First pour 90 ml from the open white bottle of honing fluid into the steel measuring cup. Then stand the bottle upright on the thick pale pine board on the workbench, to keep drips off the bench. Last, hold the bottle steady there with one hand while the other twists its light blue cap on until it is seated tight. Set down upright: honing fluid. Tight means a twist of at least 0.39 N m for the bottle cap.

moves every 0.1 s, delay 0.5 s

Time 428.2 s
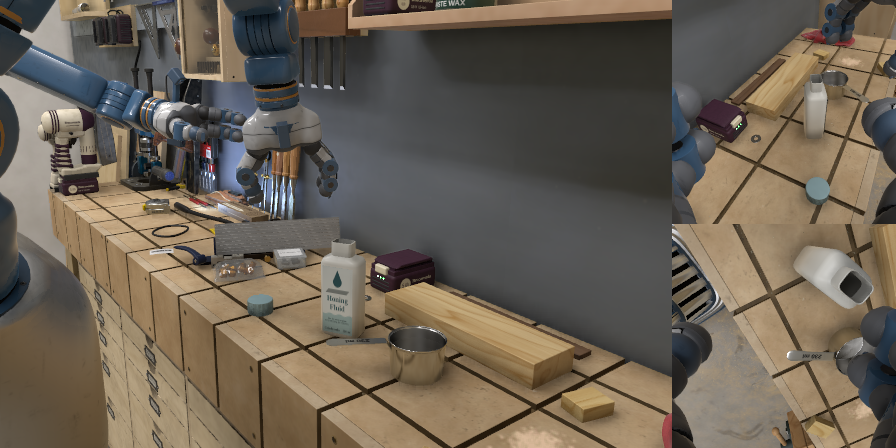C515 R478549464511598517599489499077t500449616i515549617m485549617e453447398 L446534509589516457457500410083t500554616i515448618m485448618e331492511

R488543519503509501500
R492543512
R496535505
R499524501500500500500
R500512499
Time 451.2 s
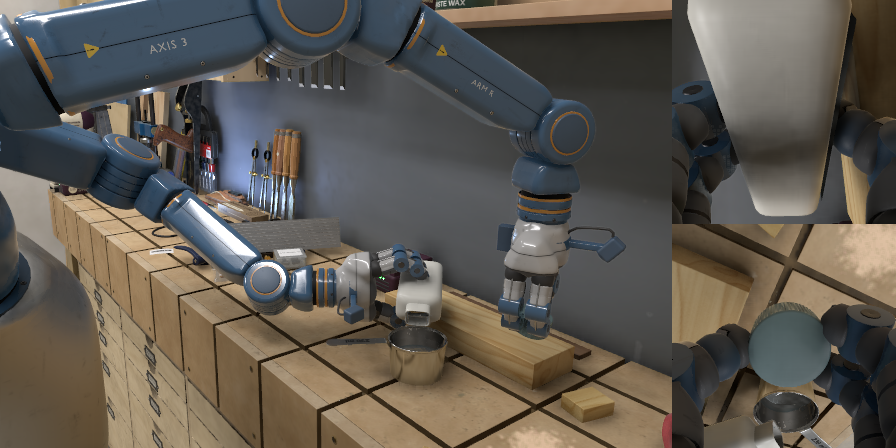C515 R558577417500600500446500416032t500473615i515528617m485527617e489493399 L526587462600499499501600508037t500529615i516470617m485470617e411548488

L499501500494500501500
L500503501488500502500
L500503501484500503500
L499501500482500503500e499499502
L499497498481500503500e501493503
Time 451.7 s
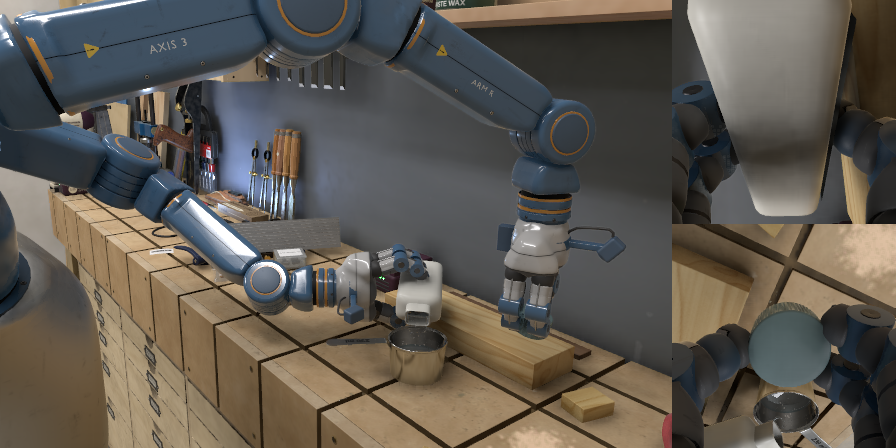C515 R558577417500600500446500416032t500473615i515528617m485527617e489493399 L526587462600499499501600508037t500529615i516470617m485470617e411548488

L500493498481500503500
L499492497482500503500
L498493496482500503500
L499493495481500503500
L499494494483500503500
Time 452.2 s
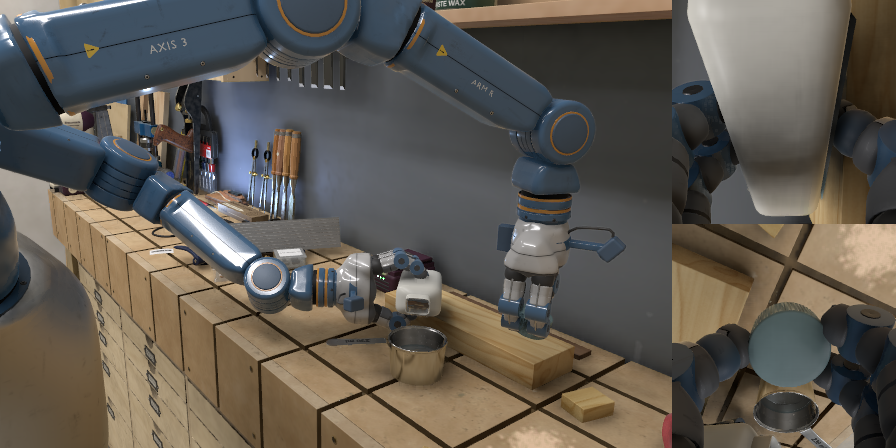C515 R558577417500600500446500416032t500473615i515528617m485527617e489493399 L526588462600503499497598482037t500529615i516470617m485470617e410549489

L499496496490500502500
L499498498
hold
L499500500500500500500
hold
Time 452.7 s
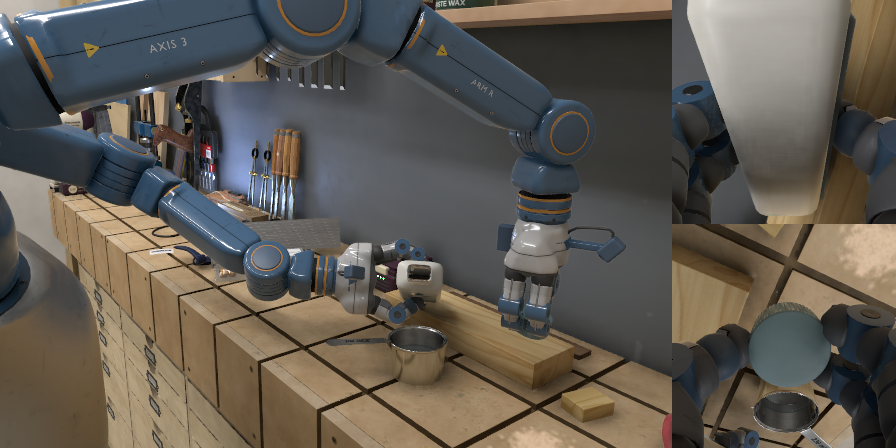C515 R558577417500600500446500416032t500473615i515528617m485527617e489492399 L526585460600508497492585448037t500529615i516470617m485470617e408547491

hold
L500499500
hold
hold
hold
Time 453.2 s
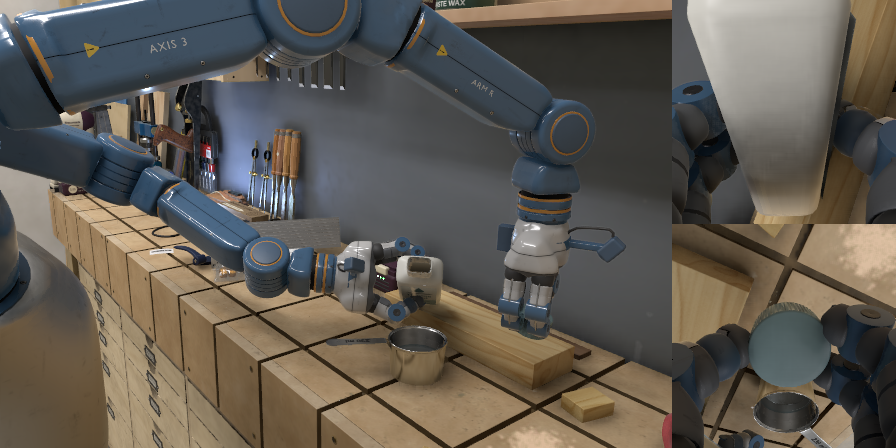C515 R558577417500600500446500416032t500473615i515528617m485527617e489492399 L526584459600509496490582443037t500529615i516470617m485470617e408548491

hold
hold
hold
hold
hold
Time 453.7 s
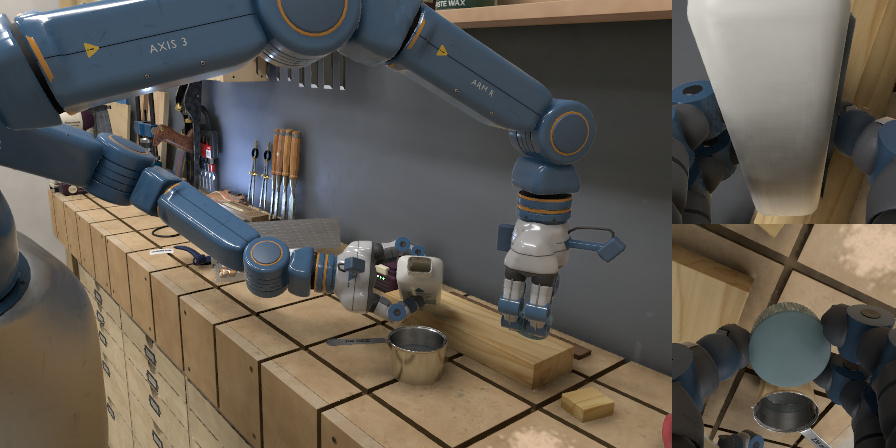C515 R558577417500600500446500416032t500473615i515528617m485527617e489492399 L526584459600509496490582443037t500529615i516470617m485470617e408548491

R497496503501496500500 L501499500498500500500
R495492507502490500500 L502498501495500501500
R492487512503480499500 L504496503491501502500
R490484516503471498500 L506494505488501502500
R489483517504466498500 L507493506485501503500
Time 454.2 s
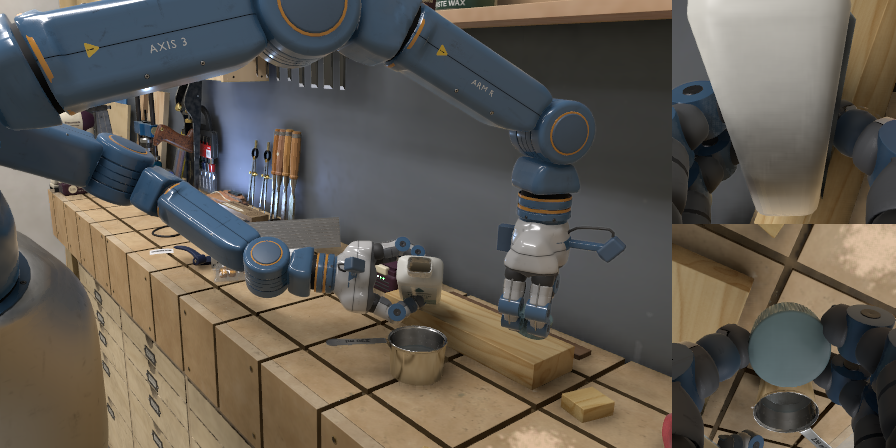C515 R558577417500600500446500416032t500473615i515528617m485527617e489492399 L526584459600509496490582443037t500529615i516470617m485470617e408547491

R489484516505463497500 L508493507483501504500
R490485514505462496500 L509493507483501504500
R491485513505462495500 L509494507483500503500
R491486513504462495500e498488486 L509494506483500503500
R491486513504462494500 L509494506483501503500
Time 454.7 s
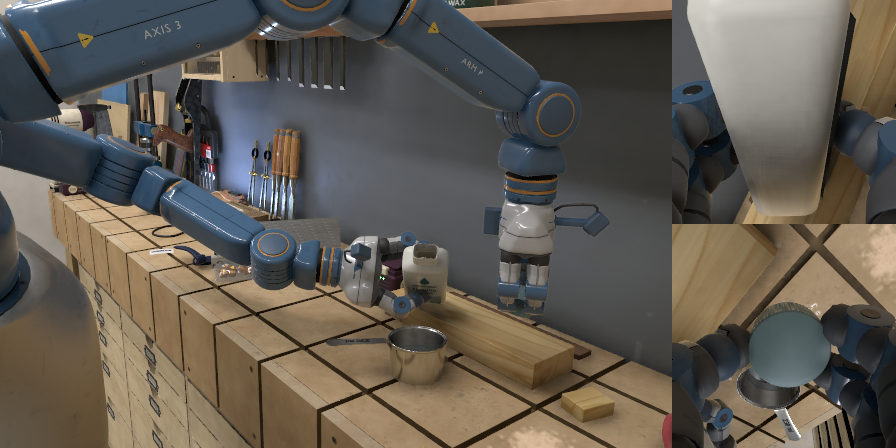C515 R553570424501600506485506401032t500473615i515528617m485527617e486484398 L529582461599512493487569429037t500529615i516470617m485470617e408548491

R491486513504462493500 L509493507483501503500
R491486514504462492500 L509494508483501504500
R491486515504463491500 L509496507483501504500
R491486515504463491500t500518491m506482489 L509499507483500503500
R492486518504463490500 L507504504483500503500
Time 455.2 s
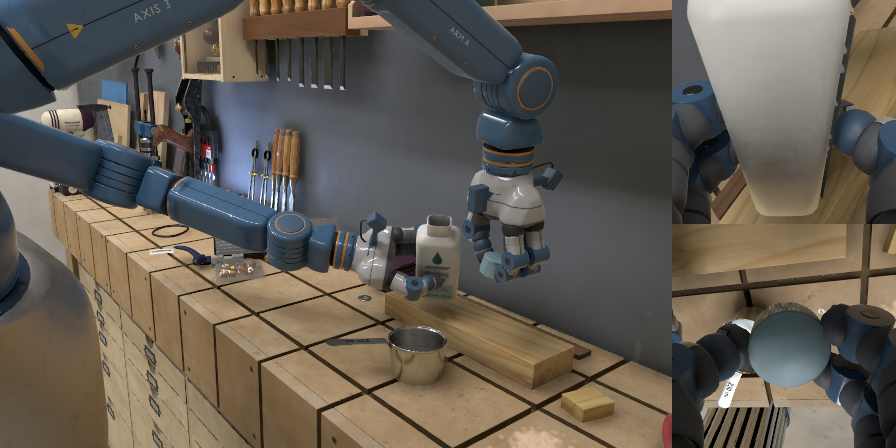C515 R548563432503599516555512417032t500473615i515528617m485527617e484476391 L534579465598515487482541411037t500529615i516470617m485470617e408550490

R492486522504464489500 L504509502484501503500
R493487530503470491500 L501513501491501502500
R494489537502478493500 L499514500e501509491
R497494537501488496500 L500511500500500500500e502504494
R500498532 L500507501e502500497
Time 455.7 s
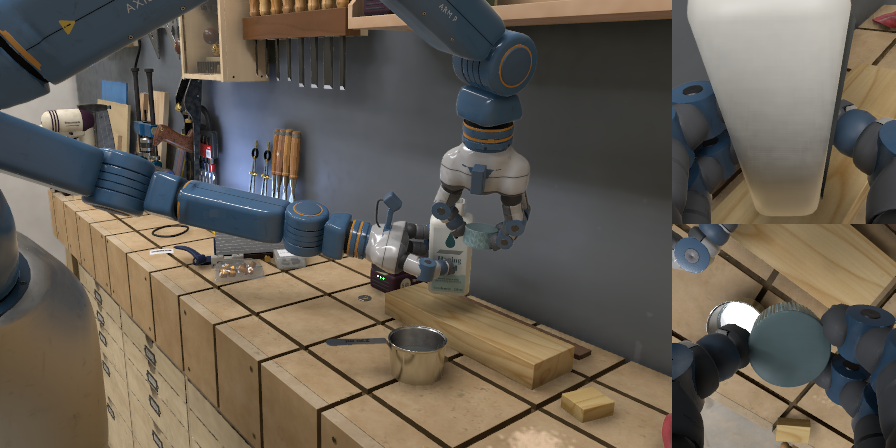C515 R544556440504597525595504468032t500473615i515528617m485526617e483472387 L539578469597516482480512403037t500529615i516470617m485470617e410552486

R502500524 L499504499e501499500
R502501516500500500500
R500501508
hold
hold
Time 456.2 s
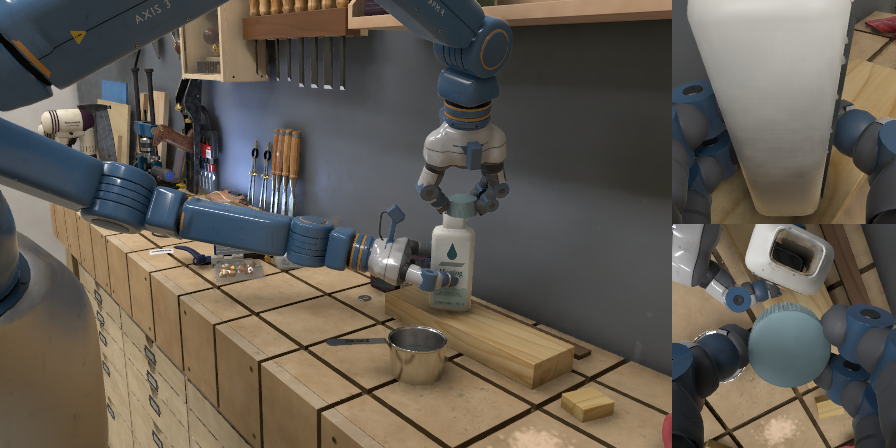C515 R541551457505595531599492510032t500473615i515528617m485527617e483473391 L540584470596516479478500402037t500529615i516470617m485470617e412557480

hold
R500501502
R499503506500500501500
R498505510499500502500
R498506511498500503500
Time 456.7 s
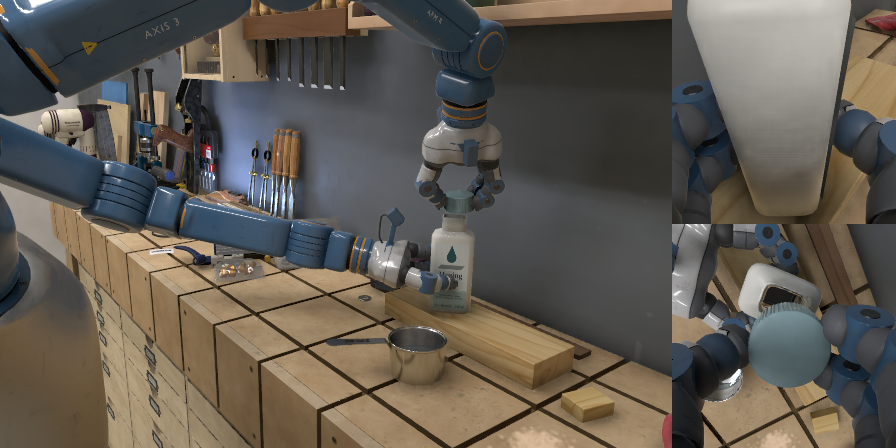C515 R542551463505595531599492510032t500473615i515528617m485527617e483478398 L539585469596516479478500402037t500529615i516470617m485470617e412557480

R499508507497500504500
R500508503496500505500
R500509500
R500510500
R500508499
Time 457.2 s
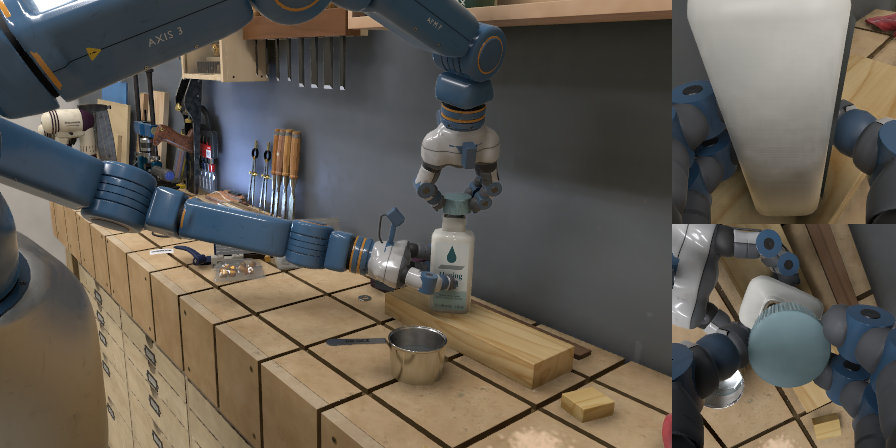C515 R542553466503595530599494510032t500473615i515528617m485527617e484481400 L539585469596516479478500402037t500529615i516470617m485470617e412557480

R500506499
hold
hold
R499500500
hold
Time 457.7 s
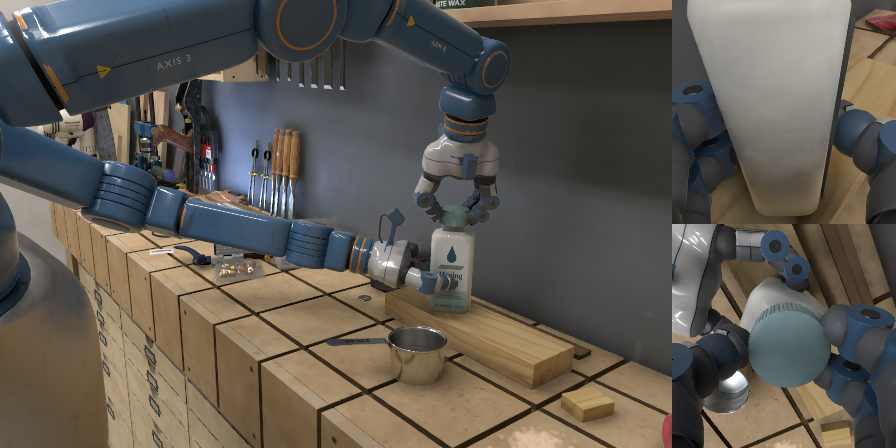C515 R542558468498597526599500510032t500473615i515528617m485527617e485490405 L539585469596516479478500402037t500529615i516470617m485470617e412557480

hold
hold
R499501499
hold
R499501499500500501500
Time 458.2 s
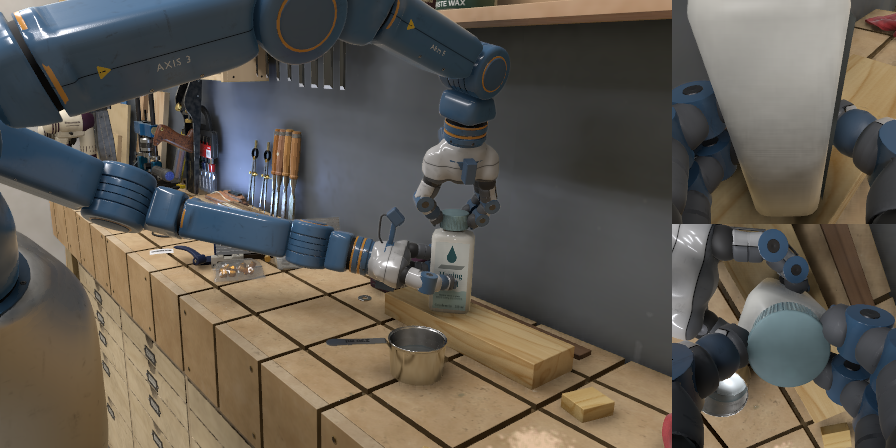C515 R542559468498597526600499510032t500473615i515527617m485527616e485490405 L539585469596516479478500402037t500529615i516470617m485470617e412557480

Rm506482491
hold
hold
R499502499500508501500
R499502500500516501500
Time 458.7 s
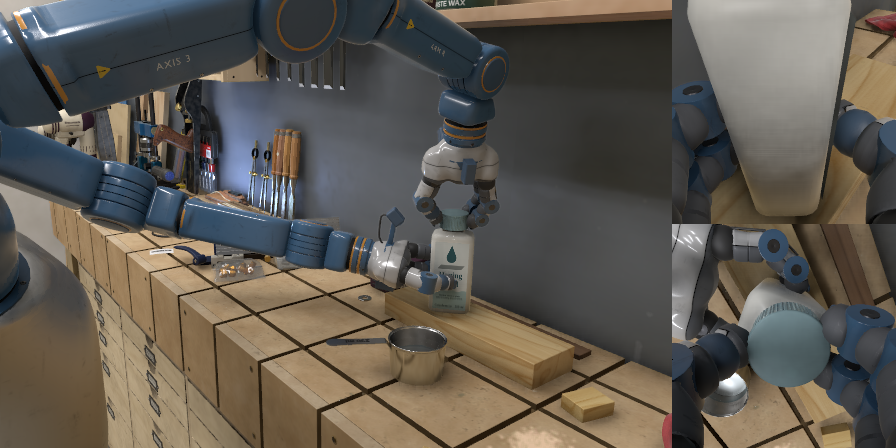C515 R542559468498597526600499510032t500473615i515528617m485527616e485490405 L539585469596516479478500402037t500529615i516470617m485470617e412557480

R498502500500524500500
R498502500500530500500
R499502500500533501500
R499502500500533501500
R499502501500533501500
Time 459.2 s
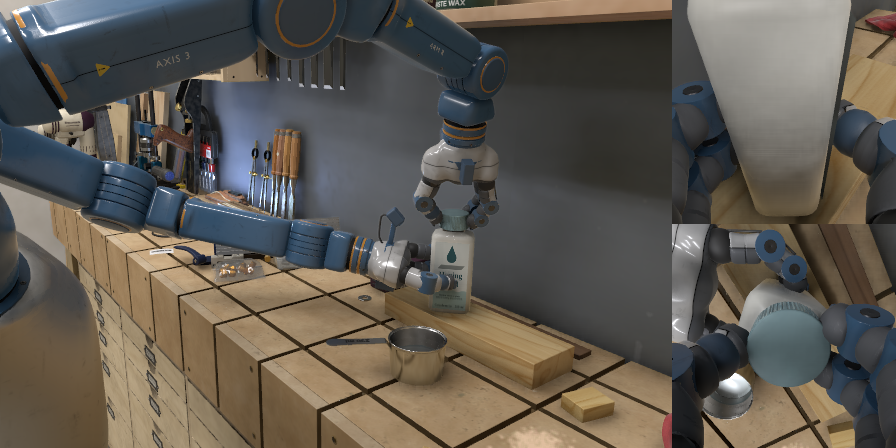C515 R542559468501596526600500498032t500473615i516527617m486527616e484488405 L539585469596516479478500402037t500529615i515470617m485470617e412557480

R499502501500534501500
R499502501500534500500
R499502501500533500500
R499502501500533500500m504482491
R499502501500533500500
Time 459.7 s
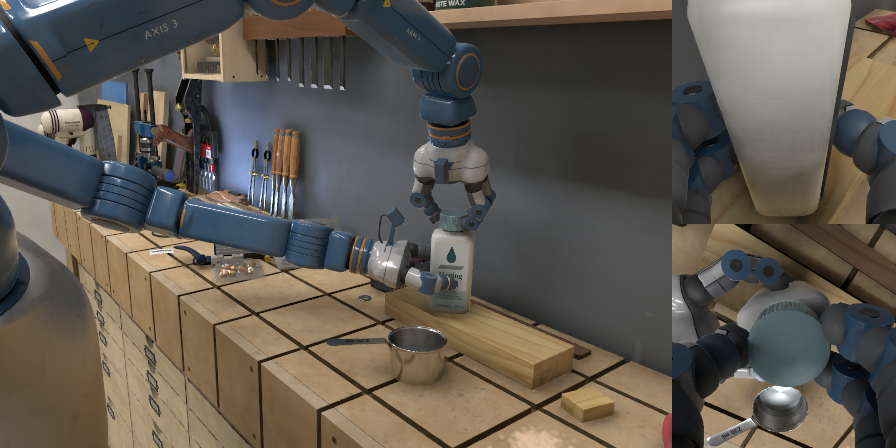C515 R541559468514596522585500448032t500473615i516527617m486527616e480481408 L539585469596516479478500402037t500529615i516470617m485470617e412557480

R500502501500533501500
R500502501500533501500
R500502501500534500500
R499502501500533499500
R499502501499527495500
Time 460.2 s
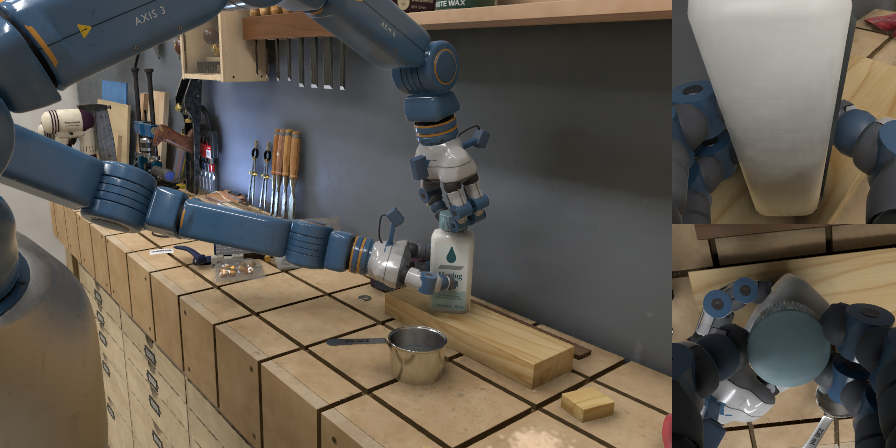C515 R541559469525596509533500406032t500473615i516527617m486527616e471480419 L539585469596516479478500402037t500529615i516470617m485470617e412557480

R499502500498520492500
R499502500498511494500
hold
R501502499500501499500
hold
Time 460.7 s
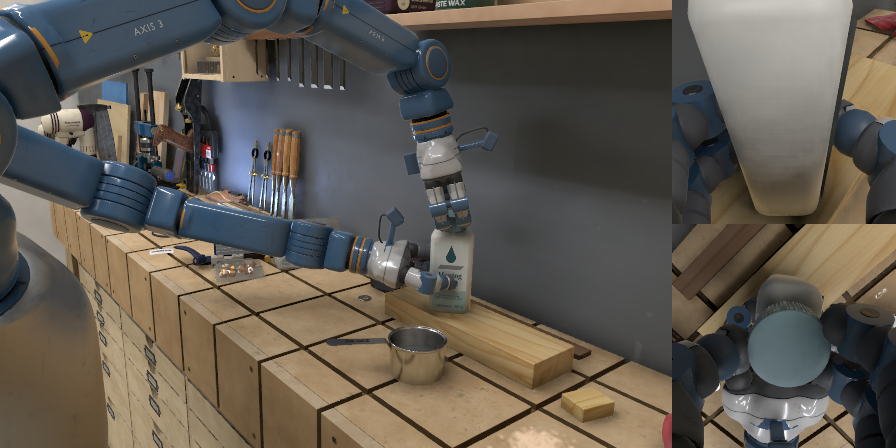C515 R541560469528596493475500403032t500473615i516527617m486527616e467487427 L539585469596516479478500402037t500529615i516470617m485470617e412557480

hold
Rt500514494i497485493m502486494
R500502500t500505498i498495498m501495498
Rt500499500i500501500m500501500
Rt500499500
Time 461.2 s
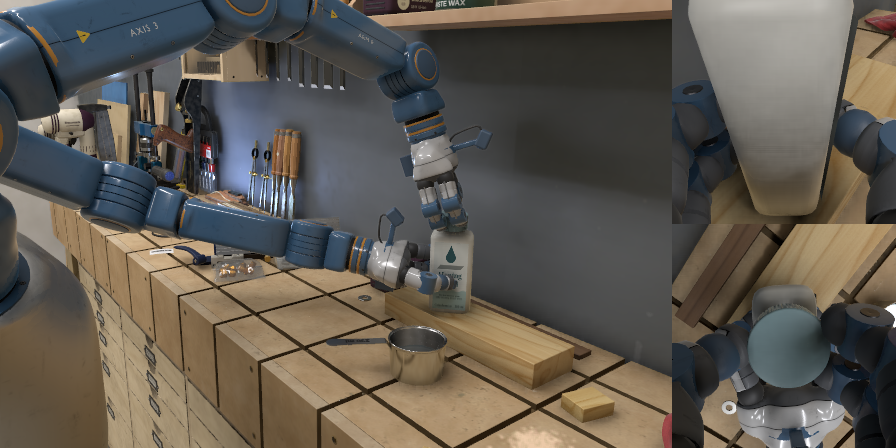C515 R541560469532594488465500406032t500473615i516527617m485527616e465488429 L539585469596516479478500402037t500529615i516470617m485470617e412557480

Rt500499500i499502500m500502500
Rt500498500i499502500m500503500
Rt500494500i499506500m500506501
Rt500491500i498508500m500509501
Rt500492500i499506500m500506501
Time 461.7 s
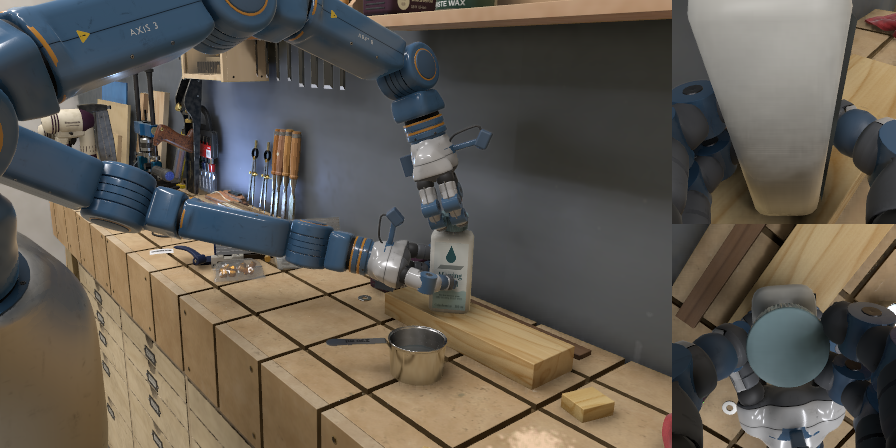C515 R541560469532594488465500406035t500471616i517528617m485528616e465488429 L539585469596516479478500402037t500529615i516470617m485470617e412557480

Rt500496500
hold
hold
R500499500500498500500
R499499499500489500500
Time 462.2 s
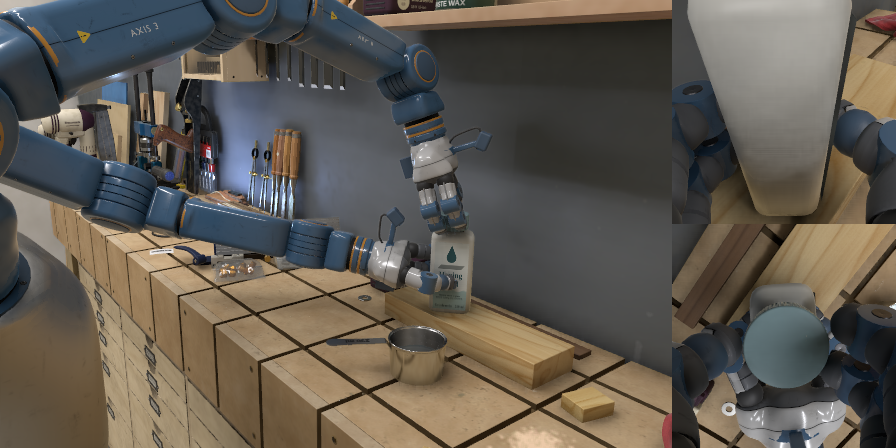C515 R541560469532594488465500406047t500464616i516534617m485534617e465488429 L539585470596516479478500402037t500529615i516470617m485470617e412557480

R499500498500478500500 Lt500479489i499518492m499519492
R499499498500467500500e505475482
R500499498500458500500
R500498498500454500500
R500499498500454500500
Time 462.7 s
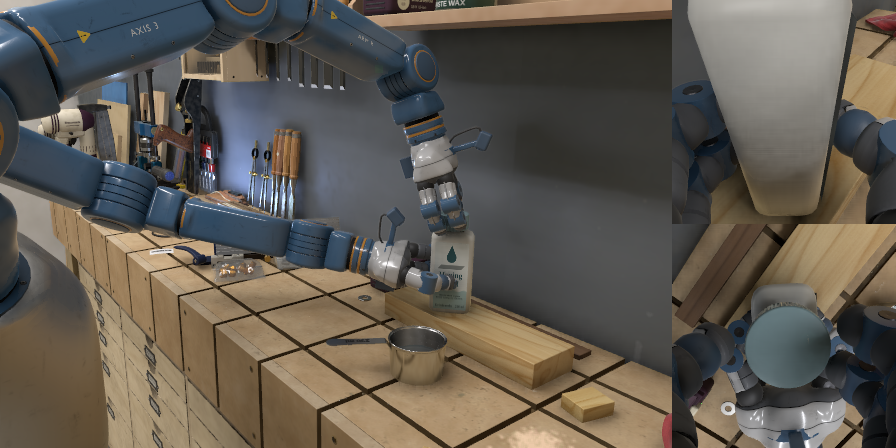C515 R541560470533594489469500405052t500462616i516537617m485536617e465488429 L539585470596516479478500402037t500529615i516470617m485470617e412557480

R500499498500454500500
R500499498500454500500
R500499498500453500500
R501499499500455501500
R501499499500463501500
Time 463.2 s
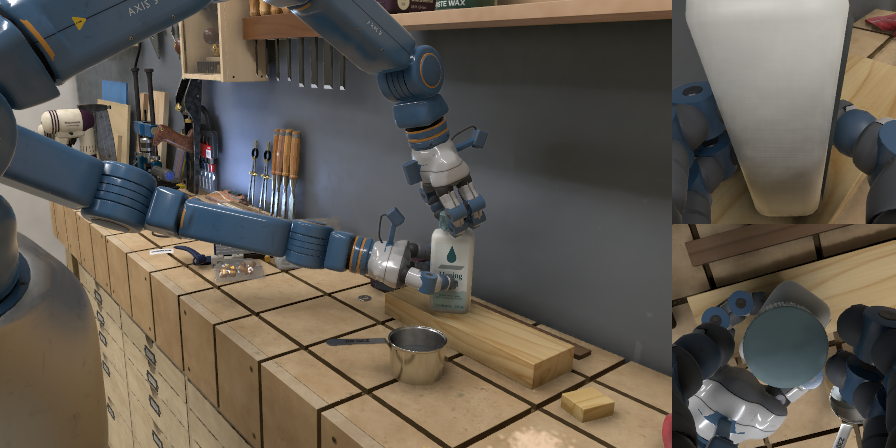C515 R541560469530594516547500412052t500462616i516537617m485536617e471475415 L539585469596516479478500402037t500529615i515470617m485470617e412557480

R500500499501472500500
R500500499501484500500
hold
hold
hold
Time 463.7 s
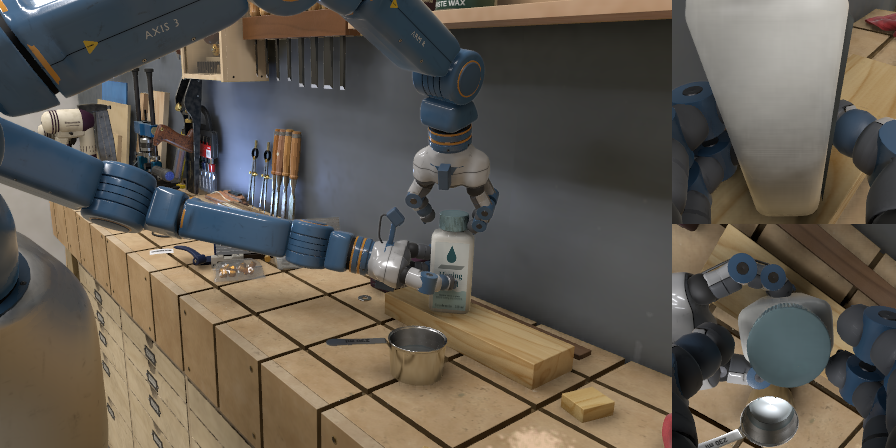C515 R541560468511594532595500468052t500462616i516537617m485536617e482479402 L539585469596516479478500402037t500529615i515470617m485470617e412557480

Rt500505500i500495500m499495500
hold
Ri500495500m500495500
Rt500505500i500495500m500495500
Rt500505500i500495500m500495500
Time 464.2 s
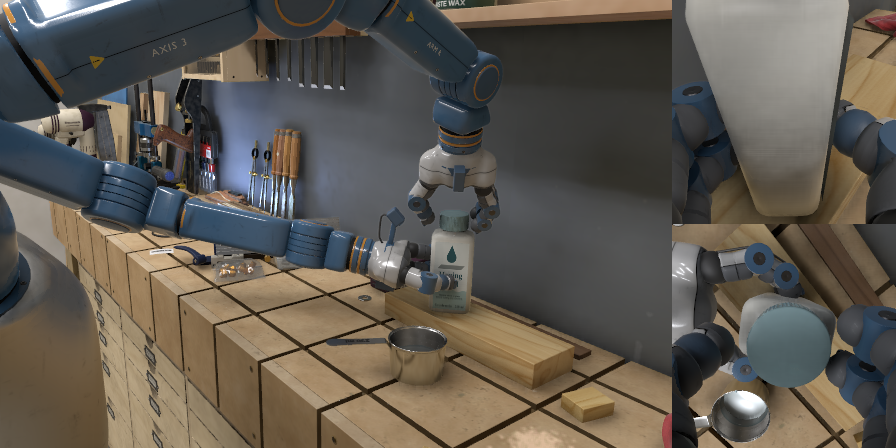C515 R542560468504594534599500488052t500462616i516537617m485536617e485484400 L539585469596516479478500402037t500529615i515470617m485470617e412557480

Ri500495500m500495500
Rt500505500i500499500m500495500
Rt500499500m500494500
Rt500507497i499493497m500494497
Rt500515493i499486494m500488494
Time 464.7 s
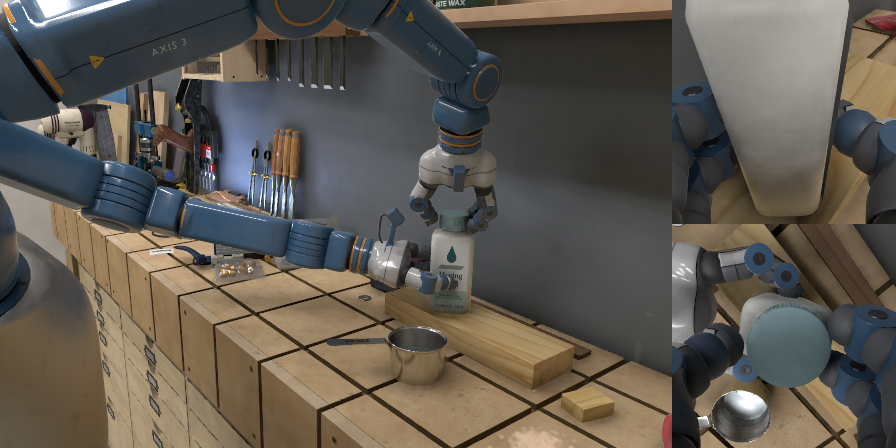C515 R542560468504594534599500487040t500467616i516531617m485530618e485484400 L539585469596516479478500402037t500529615i515470617m485470617e412557480

Rt500516493i500486495m500488494
hold
R499500500500505500500i499488496m501488495
R499501500500514500500
R498501500500524500500
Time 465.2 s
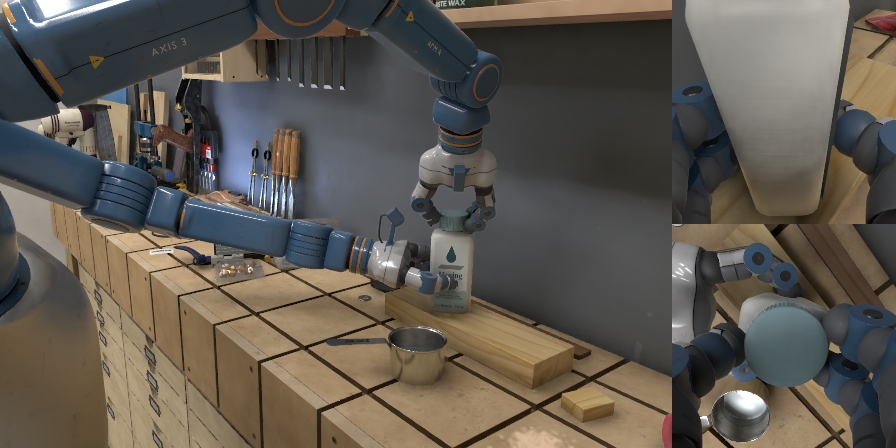C515 R542560468504594534599500487033t500471615i516528617m484526617e485484400 L539585469596516479478500402037t500529615i515470617m485470617e412557480

R498501501500534500500
R498501501499539500500t500515493i498487495m501487494
R499501501499540500500t500517492i498485494m501485493
R499501501500541500500t500519490i497484493m501483492
R499501501500541500500t500520489i497483492e480500528
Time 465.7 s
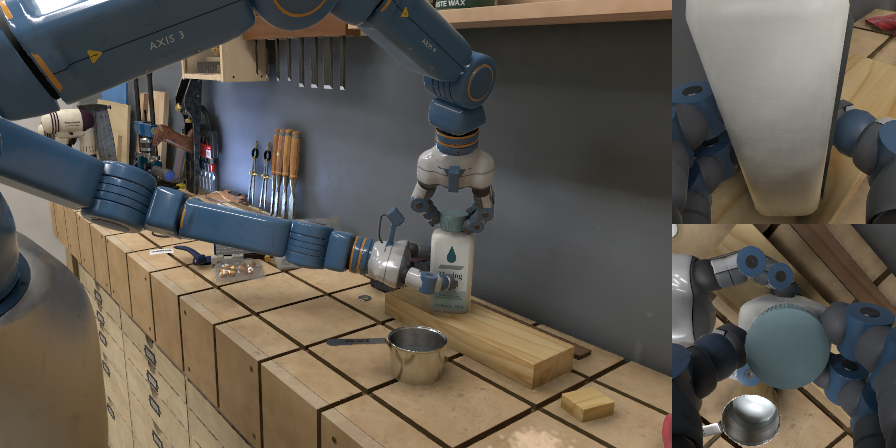C515 R541560468511594533595500468032t500472615i517527617m485526617e483480401 L539585469596516479478500402037t500529615i515470617m485470617e412557480

R499501501500541500500
R500501501500541500500t500519490m501483491
R500501501500537500500
R500501501500529500500
R500501500500519500500
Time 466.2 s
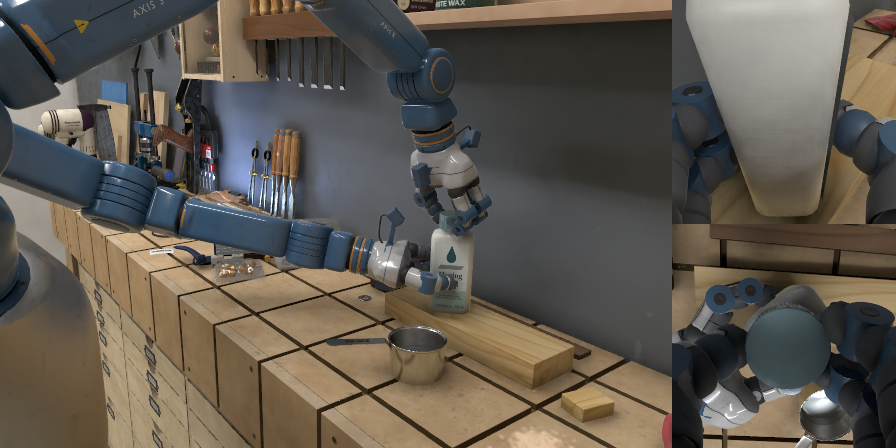C515 R541560469529594518553500415032t500472615i517527617m485526617e473475412 L539585469596516479478500402037t500529615i515470617m485470617e412557480

hold
R499501500500502500500
hold
hold
Rt500510496i498491497m501491497
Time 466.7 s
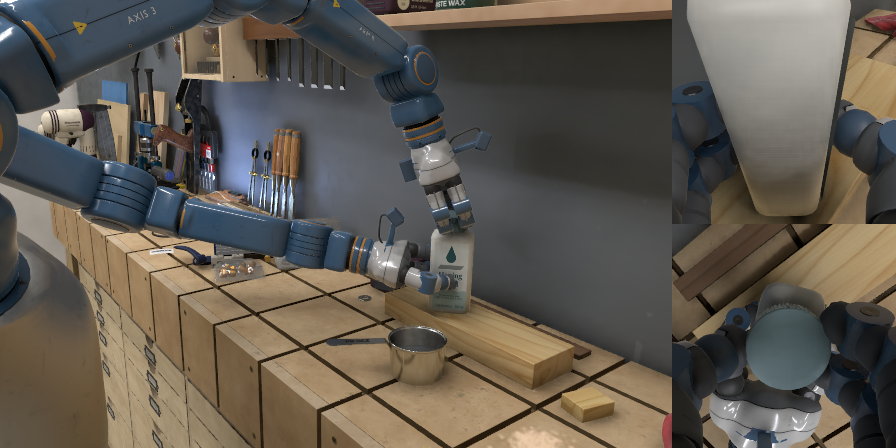C515 R541560469534594496488500401031t500472615i517527617m485526617e465483426 L539585469596516479478500402037t500529615i515470617m485470617e412557480

Rt500501500i500499500m500499500
Rt500499500i500501500m500501500
R500501499t500499500i500501500m500501500
Rt500499500i499502500m500502500 Li501518493m501519492
Rt500498500i499503500m500503500
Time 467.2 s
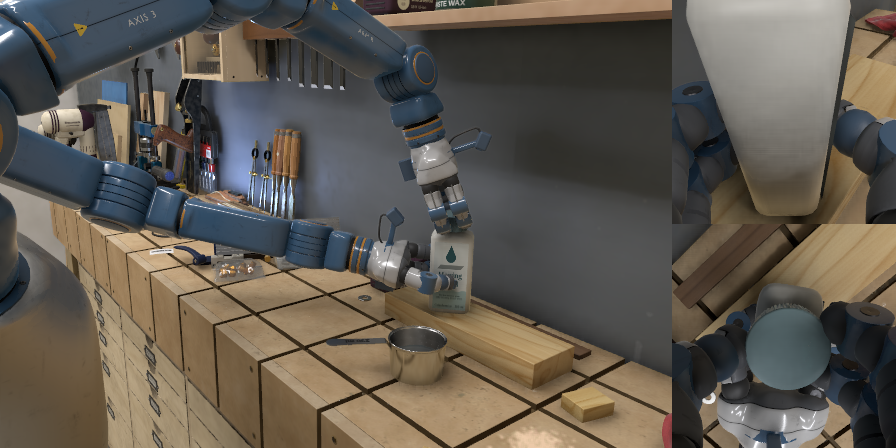C515 R541560469534594496486500401032t500472615i517527617m485526617e465483427 L539585469596516479478500402037t500529615i515470617m485470617e412557480

Rt500492500i499508500m500509500
Rt500491500i498507500
hold
Rt500498501
hold
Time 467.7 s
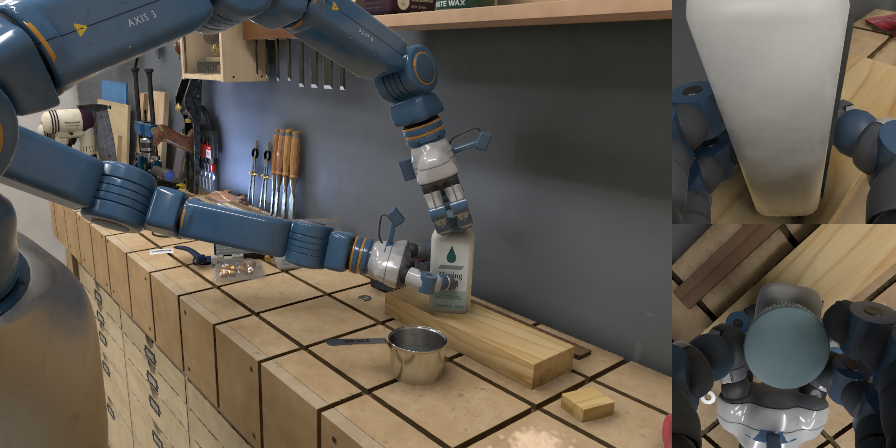C515 R541560469534594496486500401037t500469615i517529617m485528617e465483427 L539585469596516479478500402037t500529615i515470617m485470617e412557480

hold
R499499500500494500500
R499499499500484500500
R500499498500474500500
R500498498500464500500 L500499499
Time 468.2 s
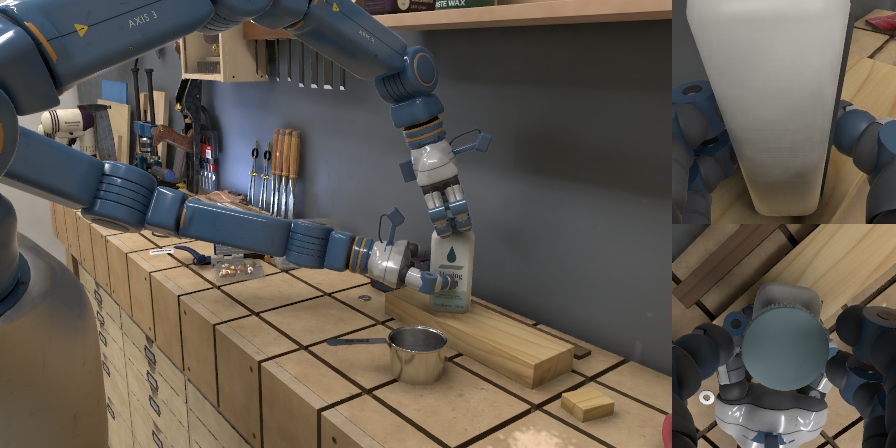C515 R541561469534594496487500401052t500461616i515536617m485536617e465483426 L539585470596516479478500402037t500529615i516470617m485470617e412557480

R500498498500458500500
R500498498500456500500
R500499498500455500500
R500499498501455500500
R501499498501456500500
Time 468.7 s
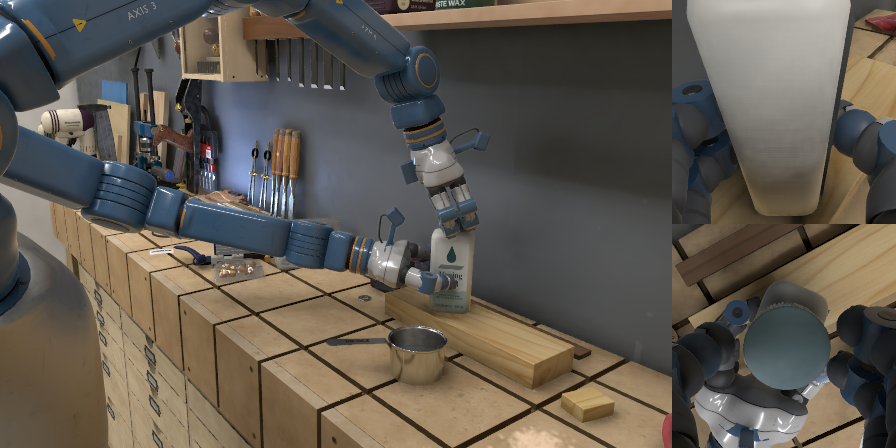C515 R541561469533594508524500403052t500462616i515537617m485537617e468477420 L539585469596516479478500402037t500529615i516470617m485470617e412557480

R501499499500456500500
R501500499500460500500
R500500499500468500500
R500500499500479500500
R499500499500491500500
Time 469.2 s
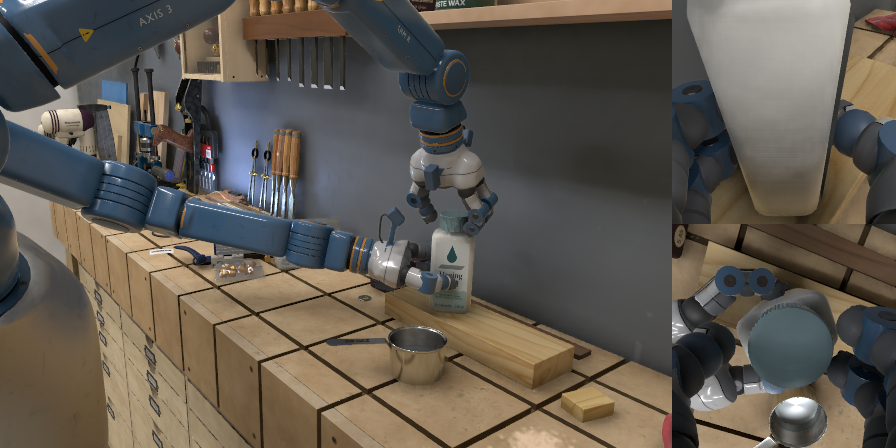C515 R541560468518594529584500446052t500462616i515537617m485537617e478476406 L539585469596516479478500402037t500529615i516470617m485470617e412557480

hold
hold
R500499500
hold
hold
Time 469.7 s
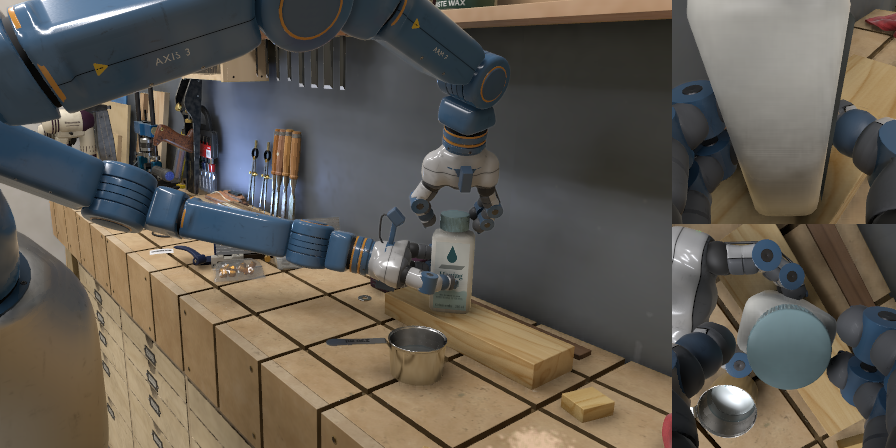C515 R542560468499594534600500502052t500462616i515537617m485537617e486487400 L539585469596516479478500402037t500529615i516470617m485470617e412557480

Rt500506500i500495500m500495500
hold
Rt500506500i500495500m500495500
Rt500506500i500495500m500495500
Rt500506500i500495500m500495500
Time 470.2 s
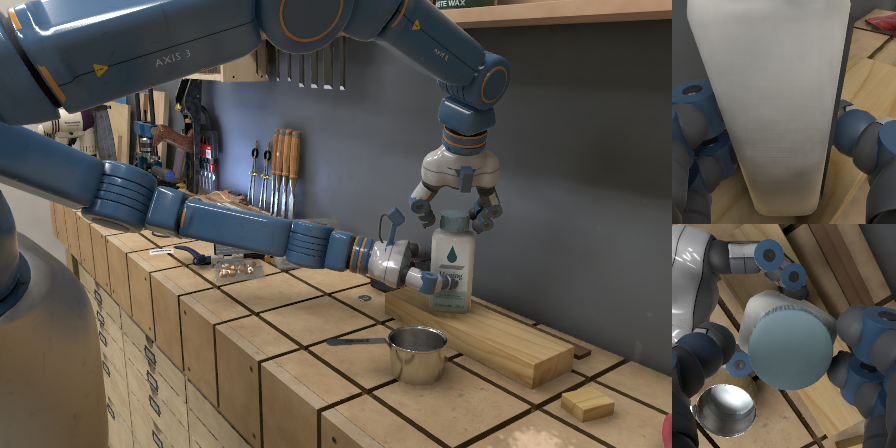C515 R542560468499594534600500501052t500462616i515537617m485537617e486487400 L539585469596516479478500402037t500529615i516470617m485470617e412557480

Rt500506500i500495500m500495500
Ri500497500m500495500
Rt500505498i500496499m500497499
Rt500513494i500490496m500490496
Rt500520488i500483492m500484492
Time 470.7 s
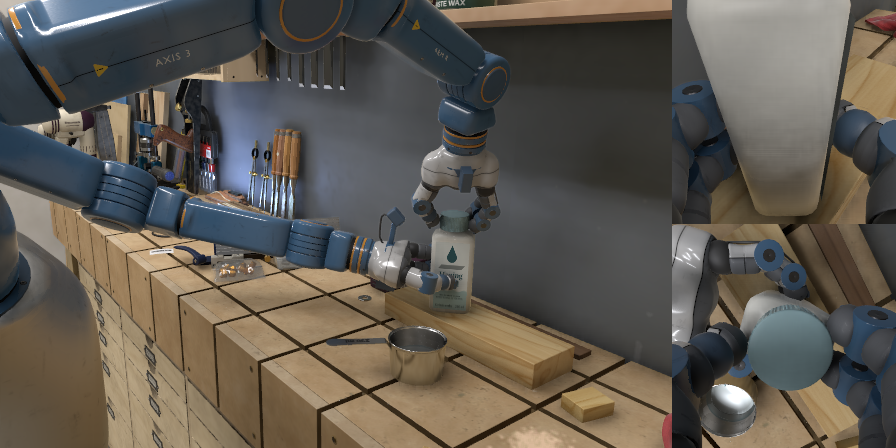C515 R542560468499594534600500501039t500469616i515531617m485531617e486487400 L539585469596516479478500402037t500529615i516470617m485470617e412557480

R499500500500505500500t500521487i500482491m500482491
R499501500500514500500t500521488i499481492m501482492
R499500500500525500500
R498500500500535500500i498482492
R498501501500540500500
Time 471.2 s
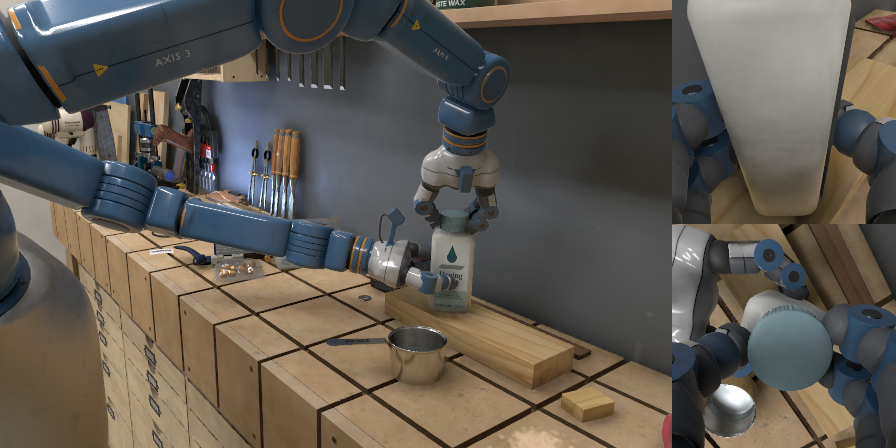C515 R542560468499594534600500501033t500473616i516529617m485528617e486487400 L539585469596516479478500402037t500529615i516470617m485470617e412557480

R499501501500542500500
R499500501500542500500e479489524
R499500501500542500500
R499501501500542500500 Li499518492m499520491
R499500501500543500500
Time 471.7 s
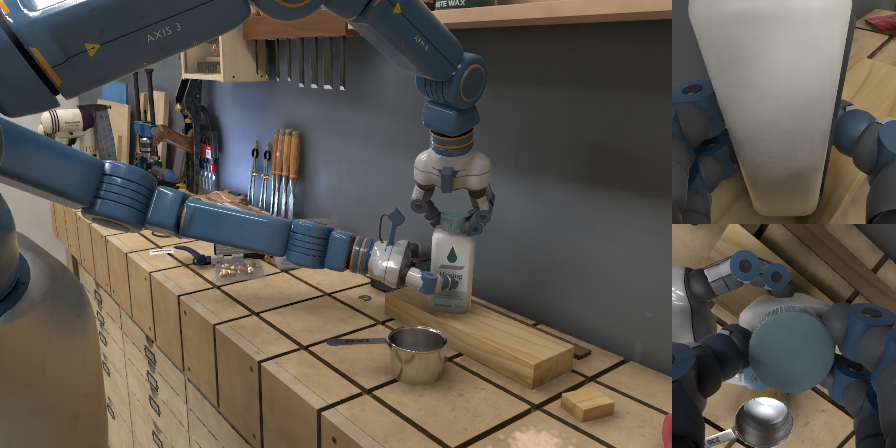C515 R541561468516594530588500452031t500474615i516528617m484528617e480478404 L539585469596516479478500402037t500529615i516470617m486470617e412557480

R500500501500537499500 L500499501499499500500
R500500501500527499500i495482492m499480491
R500500499500517500500t500519489i492483492m496479490 Lt500481491i499520491
hold
Rt500518490i488483491m494478489 Lt500483492i498521490m498523489
